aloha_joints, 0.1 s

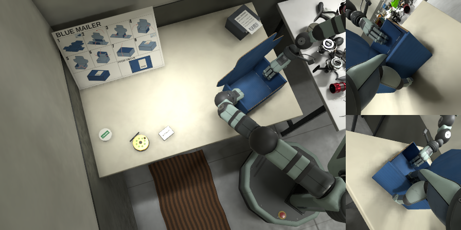R joints 117 29 0 101 -26 -17 -90, 455 -215 48, 0 3 -100, 31 95 3, 39, tips 13 18 104, 18 70 106, 3 70 105, -11 74 102. L joints 94 -1 21 58 -21 -41 -88, 525 -6 16, 2 0 -100, 24 97 1, 20, tips 13 -23 104, 18 -55 105, 3 -55 105, -10 -56 102. Torso joints 758. Base. Camera 478 509 1291, 18 -22 -96, -80 -60 -1
[1.640, -0.023, 0.366, 1.004, -0.359, -0.710, -1.527, 0.24, 0.013, -0.023, 0.104, 0.018, -0.055, 0.105, 0.003, -0.055, 0.105, -0.010, -0.056, 0.102, 2.035, 0.512, 0.007, 1.759, -0.458, -0.297, -1.579, 0.49, 0.013, 0.018, 0.104, 0.018, 0.070, 0.106, 0.003, 0.070, 0.105, -0.011, 0.074, 0.102, 0.758, 0.000, 0.000, 0.000]

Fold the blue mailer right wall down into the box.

[1.591, -0.025, 0.366, 0.952, -0.352, -0.735, -1.530, 0.25, 0.013, -0.022, 0.104, 0.018, -0.055, 0.105, 0.003, -0.055, 0.105, -0.010, -0.056, 0.102, 2.030, 0.510, 0.012, 1.749, -0.456, -0.303, -1.572, 0.40, 0.013, 0.021, 0.103, 0.018, 0.066, 0.105, 0.003, 0.065, 0.104, -0.011, 0.073, 0.102, 0.757, 0.000, 0.000, 0.000]
